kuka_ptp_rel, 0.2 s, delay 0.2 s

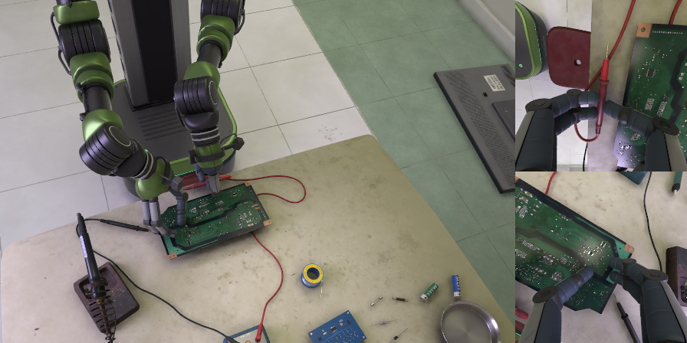R joints 3 34 70 39 -97 45, 754 -164 41, 58 13 -80, 54 -80 25, 22, tips 0 -20 145, 12 19 147, -12 19 147. L joints -29 31 74 160 66 31, 660 -55 8, 5 -2 -100, 100 0 5, 3, tips 0 10 128, 12 -10 130, -12 -10 130. Torso joints 500. Camera 1222 -239 971, -48 27 -84, 37 92 8

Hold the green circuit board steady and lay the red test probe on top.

R: PTP_REL {A1 0.01, A2 0.02, A3 -0.06, A4 0.00, A5 0.02, A6 -0.03}
R: GRIP(30.1)
L: PTP_REL {A1 -0.01, A2 -1.16, A3 2.57, A4 -0.37, A5 -1.47, A6 0.65}
L: GRIP(0.0)
